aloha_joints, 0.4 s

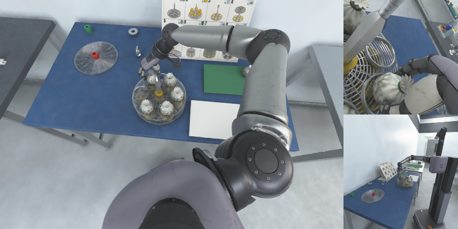R joints 93 50 71 89 -56 -49 -59, 512 -108 111, 0 -1 -100, 16 99 0, 41, tips 13 11 105, 20 65 106, 5 65 105, -9 36 47. Torso joints 846. Base. Head -24 67. Camera 104 -26 644, 36 -16 -92, -41 -91 0
[1.628, 0.871, 1.237, 1.555, -0.970, -0.859, -1.022, 0.51, 0.013, 0.011, 0.105, 0.020, 0.065, 0.106, 0.005, 0.065, 0.105, -0.009, 0.036, 0.047, 0.846, 0.000, 0.000, 0.000, -0.418, 1.171]

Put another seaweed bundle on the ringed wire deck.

[1.584, 0.866, 1.258, 1.542, -0.989, -0.847, -1.031, 0.55, 0.013, 0.009, 0.105, 0.020, 0.067, 0.105, 0.006, 0.067, 0.105, -0.009, 0.035, 0.047, 0.846, 0.000, 0.000, 0.000, -0.417, 1.170]
